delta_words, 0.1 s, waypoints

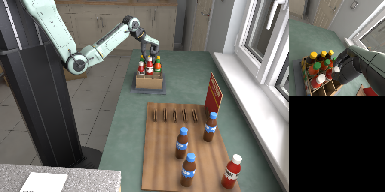R 36 499 1167, 4 100 3, 83 -5 56, 17, tips 19 37 148, 31 72 150, 8 74 150, -13 51 68. Base. Camera 1467, 1 55 83, 100 -1 0

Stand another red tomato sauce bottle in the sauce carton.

R down 29 tipaway 0 close 14t503528490i498487495m499487494r500500500 B501500500
